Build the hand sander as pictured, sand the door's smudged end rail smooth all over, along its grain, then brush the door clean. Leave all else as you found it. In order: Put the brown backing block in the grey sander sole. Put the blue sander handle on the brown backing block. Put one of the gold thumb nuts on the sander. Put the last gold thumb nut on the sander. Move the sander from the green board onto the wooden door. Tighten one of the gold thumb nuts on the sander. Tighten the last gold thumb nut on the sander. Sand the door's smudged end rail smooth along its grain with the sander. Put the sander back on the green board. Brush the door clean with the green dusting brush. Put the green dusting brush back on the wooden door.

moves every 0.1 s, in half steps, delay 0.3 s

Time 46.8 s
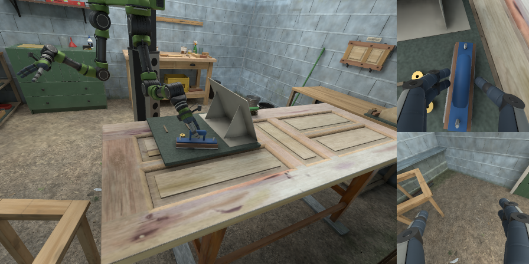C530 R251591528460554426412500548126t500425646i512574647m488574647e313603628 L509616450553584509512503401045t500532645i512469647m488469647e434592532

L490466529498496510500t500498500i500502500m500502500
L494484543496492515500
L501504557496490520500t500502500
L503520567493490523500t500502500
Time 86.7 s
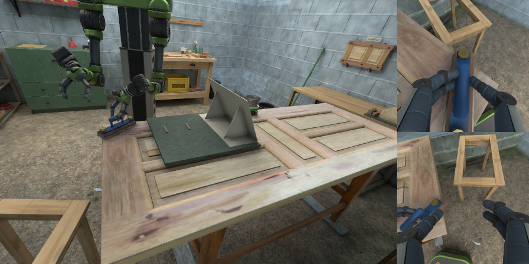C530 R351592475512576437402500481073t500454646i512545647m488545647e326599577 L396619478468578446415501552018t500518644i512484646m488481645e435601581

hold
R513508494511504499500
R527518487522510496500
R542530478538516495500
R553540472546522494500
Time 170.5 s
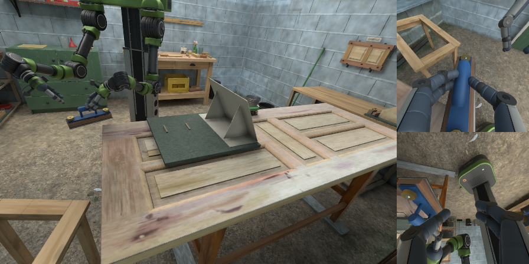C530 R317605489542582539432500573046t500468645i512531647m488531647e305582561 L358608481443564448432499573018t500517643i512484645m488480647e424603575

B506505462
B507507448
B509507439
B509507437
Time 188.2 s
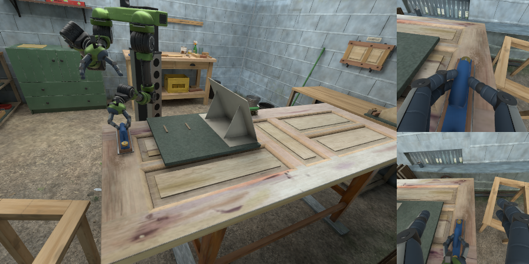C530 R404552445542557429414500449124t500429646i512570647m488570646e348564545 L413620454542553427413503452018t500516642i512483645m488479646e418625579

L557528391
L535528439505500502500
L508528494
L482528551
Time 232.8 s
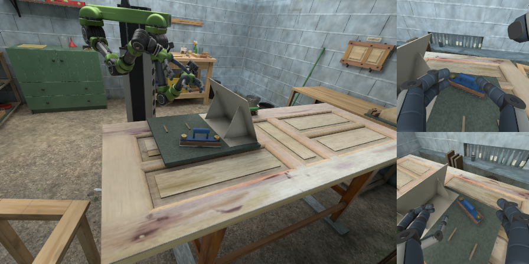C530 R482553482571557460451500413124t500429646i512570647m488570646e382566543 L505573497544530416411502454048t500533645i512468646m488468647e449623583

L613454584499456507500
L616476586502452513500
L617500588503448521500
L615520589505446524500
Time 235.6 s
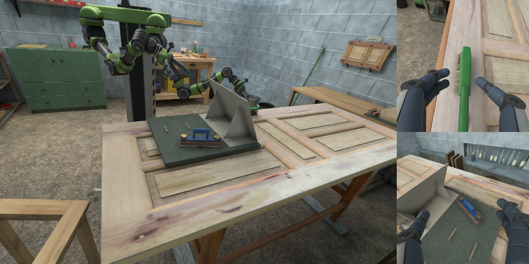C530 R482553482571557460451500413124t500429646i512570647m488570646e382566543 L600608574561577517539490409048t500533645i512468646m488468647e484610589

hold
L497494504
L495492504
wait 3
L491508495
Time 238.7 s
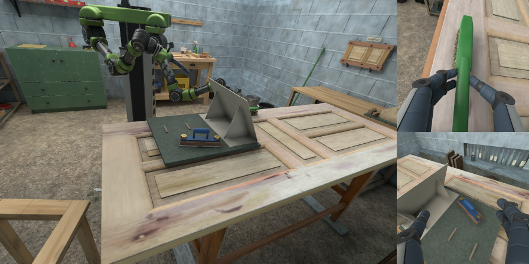C530 R482553482571557460451500413124t500429646i512570647m488570646e382566543 L589625565561577518540489409019t500518647i512482648m488483648e470617587

Lt500474486i500521491m500524489
Li500522491m500525489
Lt500476488
hold
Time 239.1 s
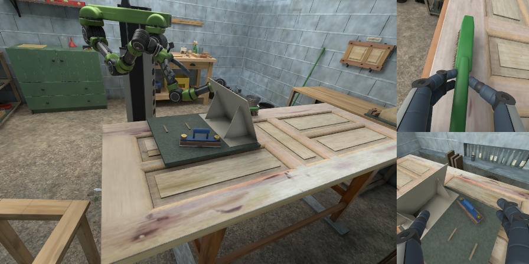C530 R482553482571557460451500413124t500429646i512570647m488570646e382566543 L589625565561577518540489409016t500515643i512483646m488482646e470617587

hold
L502486513
L505474524
L510458535
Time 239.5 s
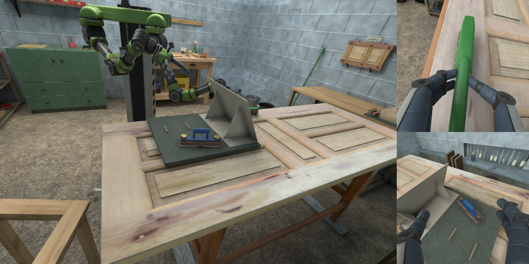C530 R482553482571557460451500413124t500429646i512570647m488570646e382566543 L589625565561577518540489409015t500515643i512483646m488482646e470617587

L509448538497500499500
L506436531495502498500
L498424519491502495500
L488408503489502492500
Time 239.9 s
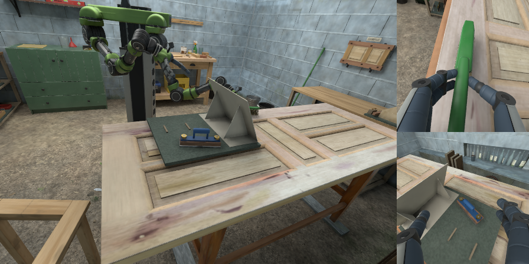C530 R482553482571557460451500413124t500429646i512570647m488570646e382566543 L591621569561577518540489409015t500515643i512483646m488482646e471617588

L480398492486502489500
L470386483483504488500
L463374478481508487500
L450364473480512485500
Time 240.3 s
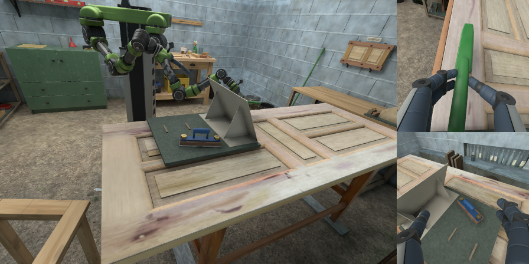C530 R482553482571557460451500413124t500429646i512570647m488570646e382566543 L590608572563576513538483409015t500515643i512483646m488482646e475615589

L439362469480514485500
L427364464482516486500
L419368459484520485500
L409378453487524486500
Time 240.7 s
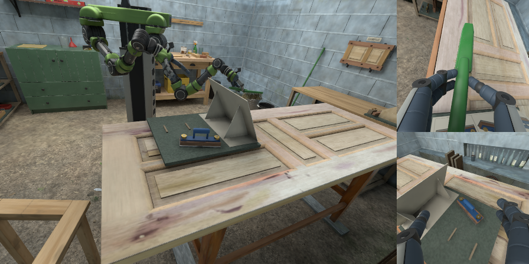C530 R482553482571557460451500413124t500429646i512570647m488570646e382566543 L584587567569572501532470410015t500515643i512483646m488482646e479613589

L402386447490528485500
L396398439495532485500
L390408431499538483500
L388424418504544485500
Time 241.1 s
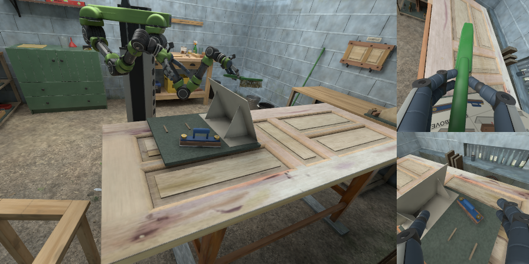C530 R482553482571557460451500413124t500429646i512570647m488570646e382566543 L570565559574566486519460410015t500515643i512483646m488482646e483610588

L390440408509548482500m500526488
L401460394516554482500
L416476383522556481500
L435492372525558482500
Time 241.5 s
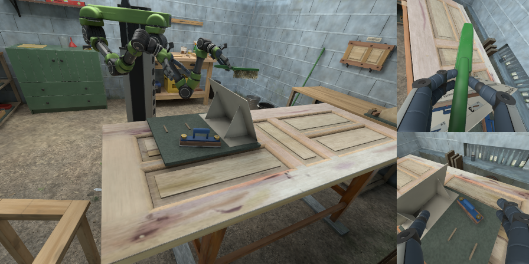C530 R482553482571557460451500413124t500429646i512570647m488570646e382566543 L552549545574559469495459409015t500515643i512483646m488482646e488607584

L454506365526558481500
L466520359525558479500
L473528355524558480500
L475536355521556479500
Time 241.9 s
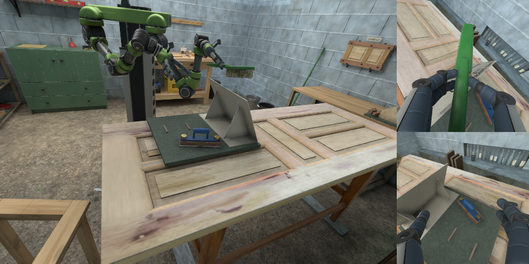C530 R482553482571557460451500413124t500429646i512570647m488570646e382566543 L538546524568557453461474412015t500515643i512483646m488483646e490603574

L477542354521554479500
L474550357518552478500
L472556358517552479500
L466562363516550477500
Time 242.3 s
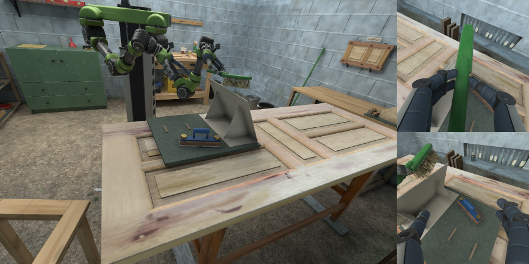C530 R482553482571557460451500413124t500429646i512570647m488570646e382566543 L534552498556558441431492428015t500515643i512483646m488483646e487601562

L461564366514550478500
L453568369511550477500
L448570372511552477500
L440574378509552476500
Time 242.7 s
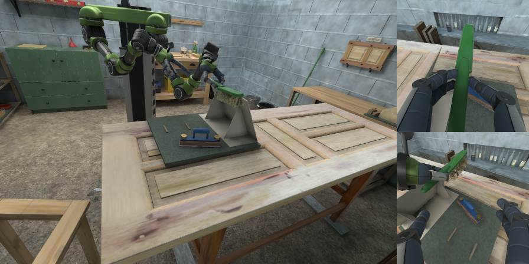C530 R482553482571557460451500413124t500429646i512570647m488570646e382566543 L529562473544559432413509452015t500515643i512483646m488483646e483599552

L434576385508552474500
L424578392506554475500
L418580397505556473500
L411580405503558474500
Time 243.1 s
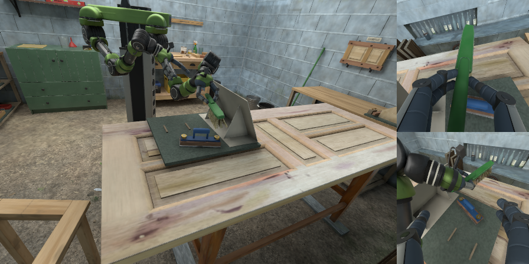C530 R482553482571557460451500413124t500429646i512570647m488570646e382566543 L520575450529559425405524482015t500515643i512483646m488483646e478596544

L406578414501560473500
L402574425501560473500
L400570434499560474500
L399564446498560477500t500476489
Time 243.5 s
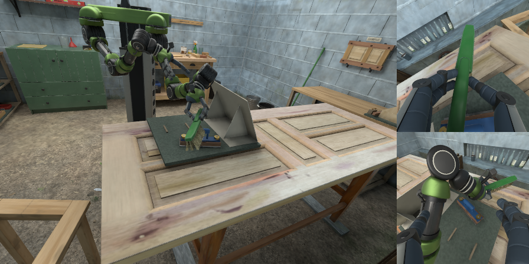C530 R482553482571557460451500413124t500429646i512570647m488570646e382566543 L505589431512559420409539515015t500515643i512483646m488483646e473593536

L397560456496562478500
L400552466494562478500
L401546474494562478500
L404540484492562479500
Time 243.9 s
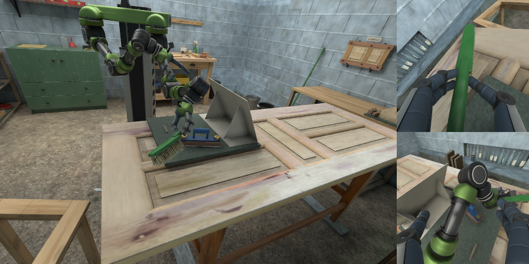C530 R482553482571557460451500413124t500429646i512570647m488570646e382566543 L488602419491559419427551546015t500515643i512483646m488483646e467590529

L411534489493558481500
L437522497494542487500
L467506500497522495500
hold
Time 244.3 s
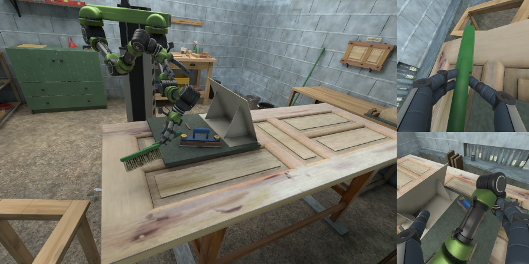C530 R482553482571557460451500413124t500429646i512570647m488570646e383566543 L470611414469559425456561566015t500516643i512483646m488483646e463586523

hold
hold
hold
hold
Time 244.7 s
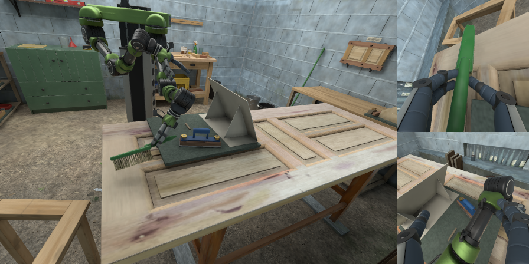C530 R482553482571557460451500413124t500429646i512570647m488570646e383566543 L464613414461559429468563571015t500516643i512483646m488483646e460583521

L471504505496520495500
L445512506493542490500
L425516509491558486500
L424512512490562485500
L429508518490562485500
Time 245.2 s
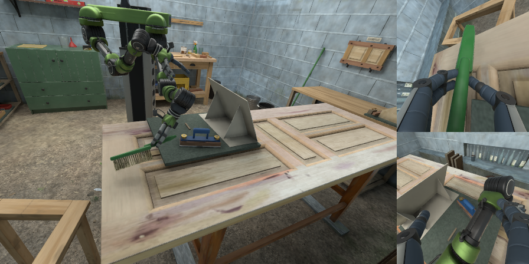C530 R482553482571557460451500413124t500429646i512570647m488570646e383566543 L464613414460559430470564571015t500516643i512483646m488483646e460583521

L437504521490564485500
L443498525490564485500
L450494526490564485500
L456488530490562485500t500476489i500521491m500527487
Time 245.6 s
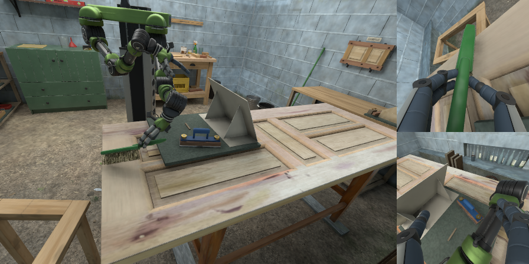C530 R482553482571557460451500413124t500429646i512570647m488570646e383566543 L451616415443560444503569572015t500516643i512483646m488483646e456579516

L464486531490562483500
L472480529490562483500
L479478530491562482500
L487474528493562481500
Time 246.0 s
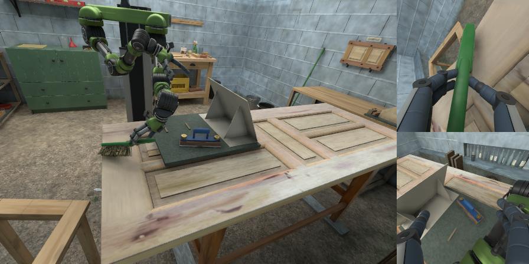C530 R482553482571557460451500413124t500429646i512570647m488570646e383566543 L441616420431564465535571561015t500516643i512483646m488483646e452574512

L491472528494562478500
L502468528494562478500
L508464525493562477500
L516462525494560474500
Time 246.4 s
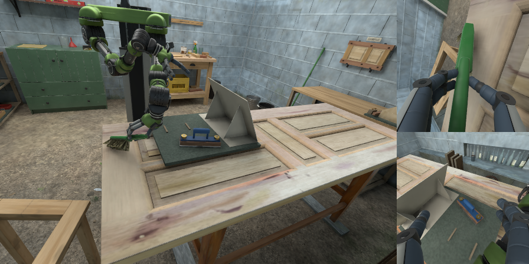C530 R482553482571557460451500413124t500429646i512570647m488570646e383566543 L437614425430570488562568539015t500516644i512484646m488483646e448570510

L524460522495560471500
L530458521498558468500
L535456519499556465500
L543456520500554462500
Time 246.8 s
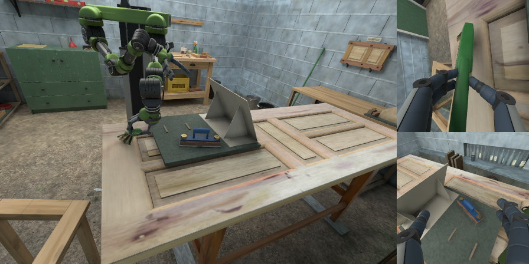C530 R482553482571557460451500413124t500429646i512570647m488570646e383566543 L439609429440580509580559509015t500516644i512484646m488483646e445566507

L545458521501552460500
L549462523504550456500
L550470527505546454500
L551482533507542450500
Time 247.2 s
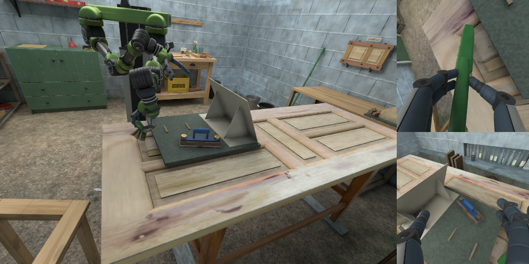C530 R482553482571557460451500413124t500429646i512570647m488570646e383566543 L446602432464590525589542479015t500516644i512484646m488483646e441564506

L548494541511538448500
L543514553514534447500
L537528564516528446500
L530540568519522451500
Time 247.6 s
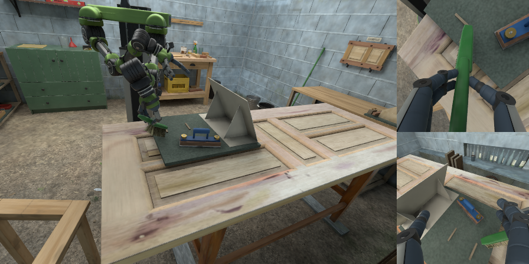C530 R482553482571557460451500413124t500429646i512570647m488570646e383566543 L456597436497595533587518455015t500516644i512484646m488483646e437570508

L521542563518518458500
L512538554516514468500
L506532541511510477500
L503518525507504486500
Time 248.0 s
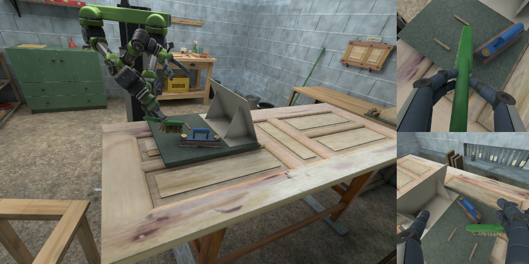C530 R482553482571557460451500413124t500429646i512570647m488570646e383566543 L464601446532587538580497440016t500516644i512484646m488483645e432585516

L500508513
hold
hold
L497496504502500499500
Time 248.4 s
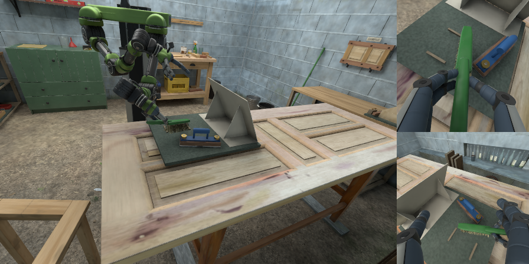C530 R482553482571557460451500413124t500429646i512570647m488570646e383566543 L466607454547578541575490434016t500516644i512484646m488484645e429595524

hold
hold
B500500499
L498496501 B501501491
L498496501501500497500 B503502476
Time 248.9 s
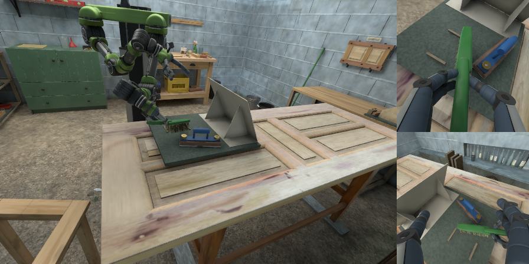C530 R482553482571557460451500413124t500429646i512570647m488570646e383566543 L466608454548577542575490434016t500516644i512484646m488484645e429595524

B505504458
B506506445
B507506437
B508506434
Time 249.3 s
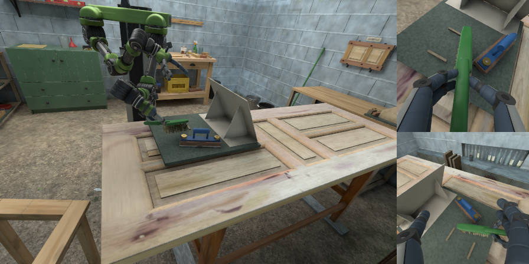C530 R478553479570557457448500415124t500429646i512570647m488570646e381566542 L462608451549577540573490432016t500516644i512484646m488484645e426595522

B508506436
B507506443
B505504455
B503503472
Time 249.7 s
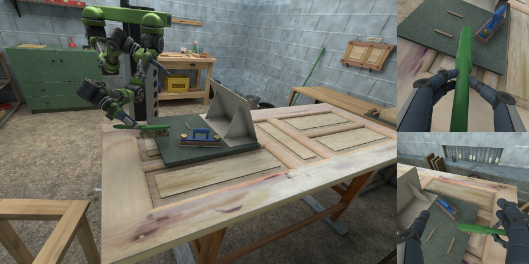C530 R453553459561557446434500425124t500429646i512570647m488570646e369566540 L432608435556577531559489420016t500516644i512484646m488484645e410595512

B502500487
hold
hold
hold
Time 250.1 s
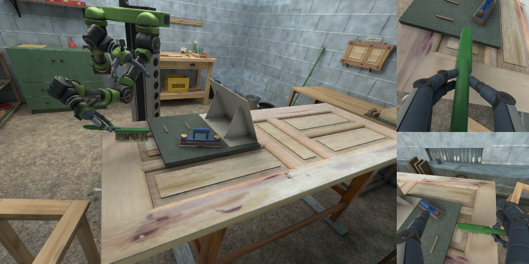C530 R433552449554557438424500435124t500429646i512570647m488570646e360566540 L408607428560577523548489413016t500516644i512484646m488484645e397595506

hold
hold
hold
R502502495 L501500497
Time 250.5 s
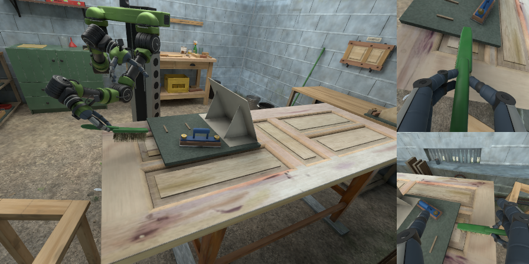C530 R431552449553557438424500435124t500429646i512570647m488570646e359566539 L407607428560577523547489413016t500516644i512484646m488484645e396594506

R504502485500504500500 L498492490502496504500
R504500471500506500500 L492482484500492509500
R507500455503512501500 L488472475500486518500
R508498443503514501500 L483466468498480523500
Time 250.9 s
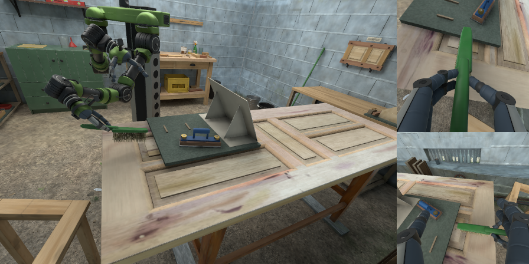C530 R431552449553557438424500435124t500429646i512570647m488570646e359565539 L407607428560577523547489413016t500516644i512484646m488484645e396594506

R510500438501516502500 L478458458497472530500
R508500438498516501500 L471460452493464537500
R507500446497516499500 L466470452490458540500
R505500455499514498500 L462486454487454542500
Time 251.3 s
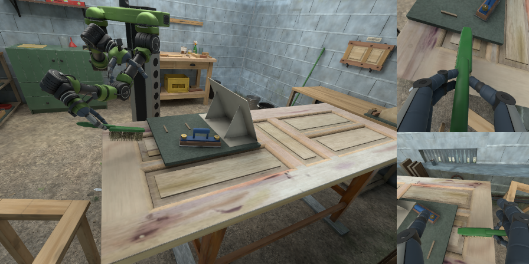C530 R432552443549558435420501440124t500429646i512570647m488570646e360560538 L405603425551582526554493416016t500516644i512484646m488484645e396588500

R505500473 L462502458486452540500
R503500488500504500500 L464514462485450538500
R502502495 L463524464486448536500
L465532468487446533500
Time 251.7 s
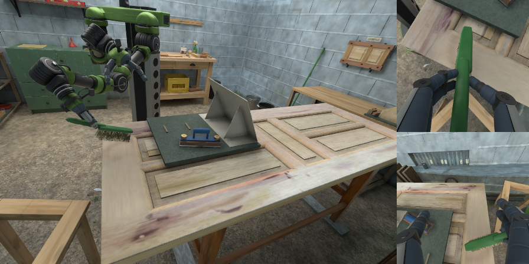C530 R433552433543557431415500447124t500429646i512570647m488570646e362550536 L398598417524592530573503431016t500517644i512484646m488484645e397573490

L466538470489444532500
L469542473490444531500t500474487i500520491m500525488
L472542473492442530500
L475544474493442528500
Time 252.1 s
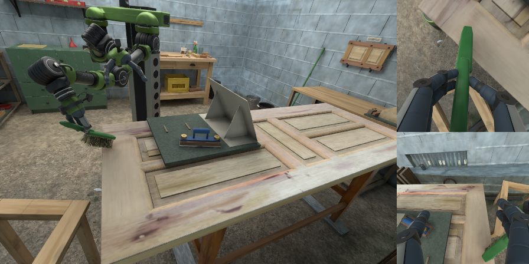C530 R433551432542557430414500449124t500429646i512570647m488570646e362548535 L391601411494597524588516456016t500517644i512484646m488484645e400565486

L475544476495440527500
L480542476497440526500
L483538479499440525500
L488534479500440524500
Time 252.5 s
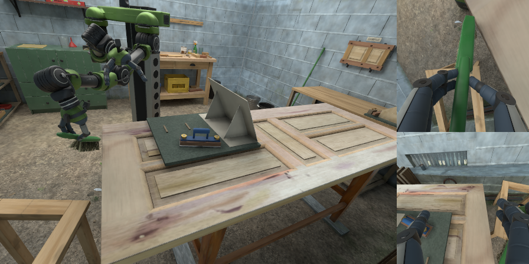C530 R433551432542557430414500449124t500429646i512570647m488570646e362549535 L385608406471595513594531486015t500517644i512484646m488484645e403563484

L491534482504440522500
L496534482507440523500
L499534485508440523500
L501532484510440522500
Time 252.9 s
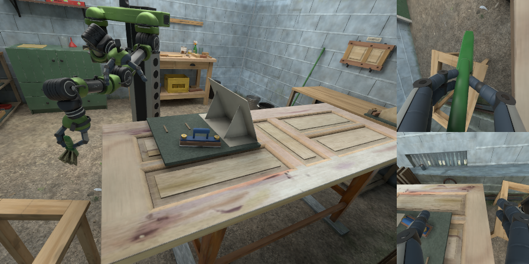C530 R433551431542557430414500449124t500429646i512570647m488570646e362549535 L381615402455589497588544519015t500517644i512484646m488484645e407565484

L505528487512440521500
L507526488512440521500
L511526490515440522500
L514526491517440521500
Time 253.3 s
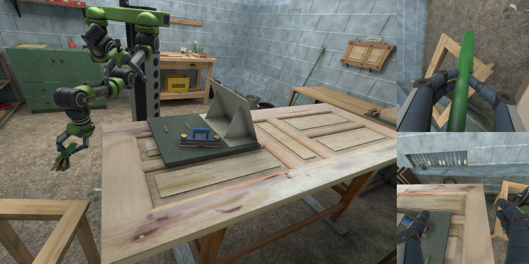C530 R433551431542557430414500449124t500429646i512570647m488570646e362549535 L380620399448583483568553550015t500517644i512484646m488484645e410567484

L516522492519440522500
L517522494521442521500
L520518495521442521500
L521516499522444523500
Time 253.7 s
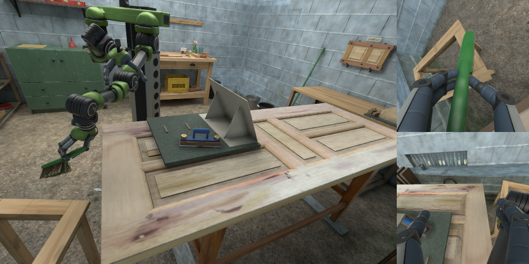C530 R433551431542557430414500449124t500429646i512570647m488570646e362549535 L381625397446579470539555574015t500517644i512484646m488484645e414571486

L522514500524444522500
L525512501524448522500
L518508500517464516500
L510506502509482509500
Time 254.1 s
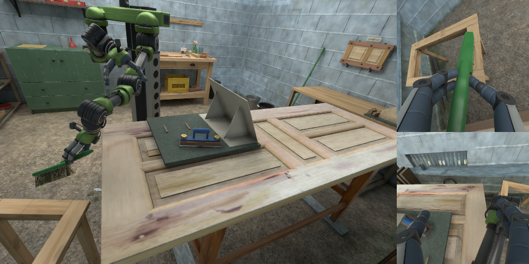C530 R433551431542557430414500449124t500429646i512570647m488570646e362549535 L384628396449577461504547588015t500517644i512484646m488484645e418576488

L504502500503494505500
hold
hold
hold
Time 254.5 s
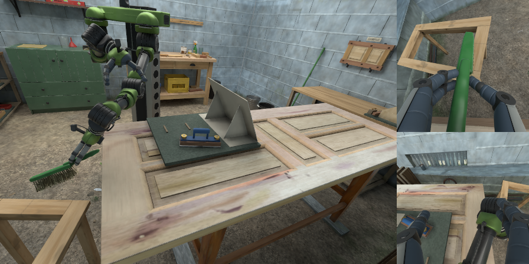C530 R433551432542557430414500449124t500429646i512570647m488570646e362549535 L387629397452577457478536590015t500517644i512484646m488484645e421580490

hold
R502502499 L501502497
R501500502 L502506495
L504506494
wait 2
